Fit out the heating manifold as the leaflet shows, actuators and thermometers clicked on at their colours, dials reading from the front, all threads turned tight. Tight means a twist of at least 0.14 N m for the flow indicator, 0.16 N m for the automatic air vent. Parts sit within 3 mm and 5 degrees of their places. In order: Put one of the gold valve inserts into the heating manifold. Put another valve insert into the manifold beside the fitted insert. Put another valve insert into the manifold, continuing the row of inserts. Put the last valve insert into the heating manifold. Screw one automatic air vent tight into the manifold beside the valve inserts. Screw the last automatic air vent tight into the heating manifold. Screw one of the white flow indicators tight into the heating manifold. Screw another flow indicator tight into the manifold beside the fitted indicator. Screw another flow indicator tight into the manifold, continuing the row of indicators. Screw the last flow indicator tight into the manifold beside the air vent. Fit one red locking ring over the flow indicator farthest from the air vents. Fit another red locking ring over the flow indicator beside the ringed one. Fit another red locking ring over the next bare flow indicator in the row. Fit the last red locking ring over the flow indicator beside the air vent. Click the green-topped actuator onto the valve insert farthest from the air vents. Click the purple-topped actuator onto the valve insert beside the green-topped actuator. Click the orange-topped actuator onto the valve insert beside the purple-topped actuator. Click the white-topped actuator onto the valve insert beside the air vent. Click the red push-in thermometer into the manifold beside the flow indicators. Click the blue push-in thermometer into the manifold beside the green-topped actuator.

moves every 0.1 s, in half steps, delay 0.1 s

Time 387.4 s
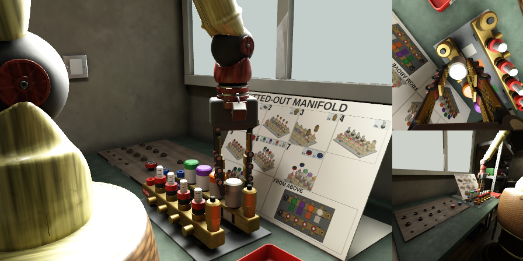C514 R516565408500600500400500494042e467411369

hold
hold
hold
hold
hold
R499482496
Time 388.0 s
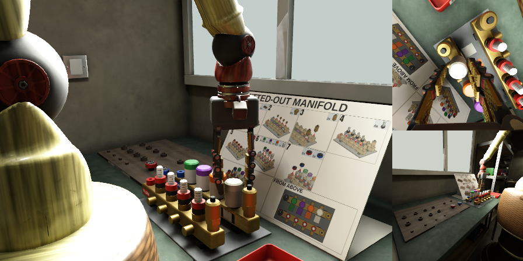C514 R516565408500600500400500494046e468411369

R497464500500500500503
R492440508
R480426525
R459438558
R441462591
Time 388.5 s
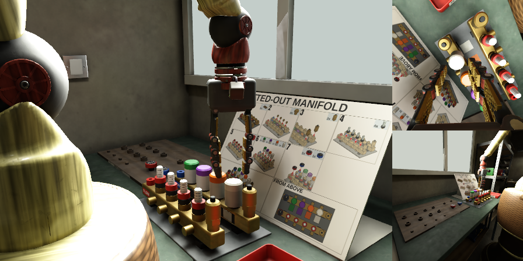C514 R514554411500600500400500494046e461407365

R429488610
R427504616
R424516613
R422520612
R422522612
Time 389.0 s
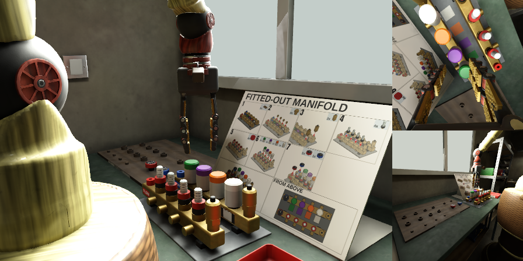C514 R497551438501600499400501495049e458408375

R421524613
R421524613
R424524613
R425528612
R427534610
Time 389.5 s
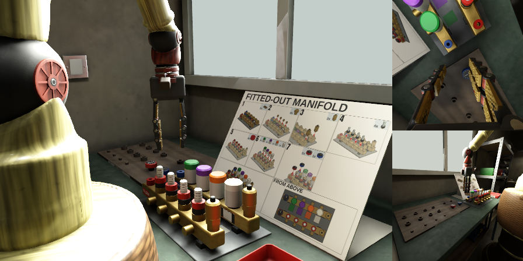C514 R477558469501600498400501495049e455416396

R431542601
R439546586
R455548562
R472544540
R487534518
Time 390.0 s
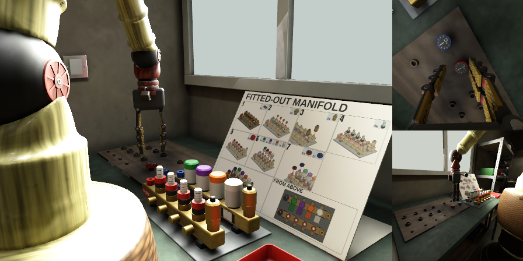C514 R461569493501600498400501495049e450428417

R494522506
R499510499
hold
R499498499
hold
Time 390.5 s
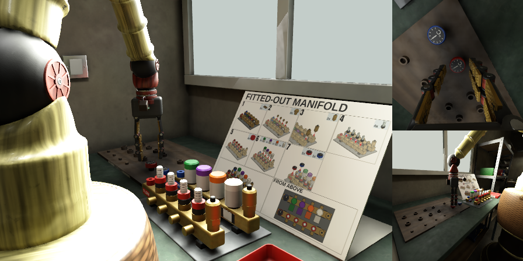C514 R459575496500600499400500494049e450432420

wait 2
R500506497
R500514497
R500522497
R499522499
R499516496
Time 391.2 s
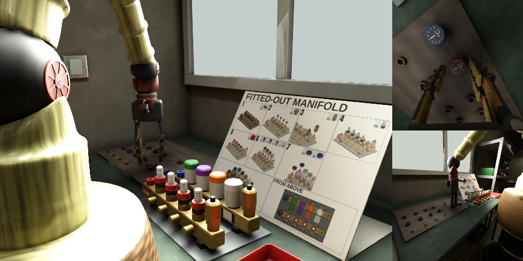C514 R459578496500600499400500494050e450434422

R499510496
hold
hold
hold
R499496499500502500476
